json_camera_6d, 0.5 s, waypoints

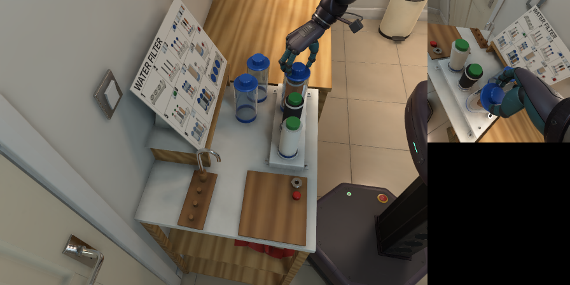R 261 -231 916, 10 56 82, -94 33 -11, 54, tips 15 12 124, 23 81 126, 6 81 125, -10 40 66, -22 39 60. Base. Camera 868, -9 -57 -82
{"arm": {"position": [0.261, -0.231, 0.916], "rotation": [0.334, 0.762, -0.554, -0.938, 0.329, -0.113], "gripper": 0.054, "thumb": [0.015, 0.012, 0.124], "index": [0.023, 0.081, 0.126], "middle": [0.006, 0.081, 0.125], "ring": [-0.010, 0.040, 0.066], "little": [-0.022, 0.039, 0.060]}, "base": [0.000, 0.000, 0.000]}

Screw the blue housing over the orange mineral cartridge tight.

{"arm": {"position": [0.260, -0.234, 0.918], "rotation": [0.995, -0.061, -0.073, 0.009, 0.823, -0.567], "gripper": 0.054, "thumb": [0.015, 0.013, 0.124], "index": [0.024, 0.082, 0.125], "middle": [0.006, 0.082, 0.125], "ring": [-0.010, 0.040, 0.065], "little": [-0.021, 0.039, 0.060]}, "base": [0.000, 0.000, 0.000]}
